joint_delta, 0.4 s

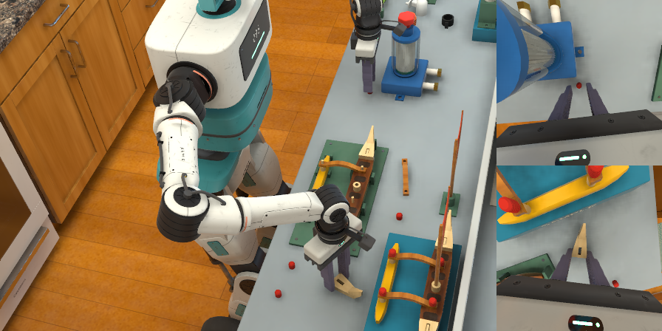R joints 102 70 -123 110 -94 68 -110, 398 -367 15, 0 0 -100, -51 -86 0, 35. L joints 85 66 -100 127 -100 79 -117, 349 267 38, 0 0 -100, 3 -100 0, 36. Torso joints 366. Base. Camera 661 -1246 1368, -30 62 -72, 95 30 -14

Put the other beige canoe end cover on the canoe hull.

R515508510510509523504465
